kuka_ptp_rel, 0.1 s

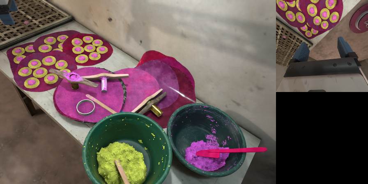R joints -32 11 17 94 -3 55 -107, 728 432 335, 7 -1 -100, -63 -77 -4, 85. Camera 415 -435 857, 54 34 -77, 63 -77 10

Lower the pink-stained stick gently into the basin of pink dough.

PTP_REL {A1 0.96, A2 -0.51, A3 0.49, A4 0.81, A5 -2.40, A6 -0.53, A7 2.23}
GRIP(80.0)
